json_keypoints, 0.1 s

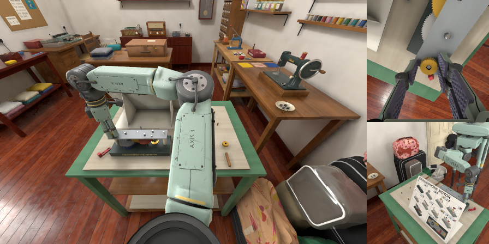R 698 235 892, 0 1 -100, -94 -35 -1, 36. Camera 239 -14 1315, 73 -12 -67, -16 -99 0
{"arm": {"points": [697.3, 234.1, 1012.5, 724.0, 245.2, 892.6, 671.1, 225.6, 892.3]}}

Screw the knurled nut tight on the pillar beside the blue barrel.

{"arm": {"points": [696.9, 234.1, 1012.5, 716.5, 256.3, 892.8, 678.6, 214.5, 892.2]}}
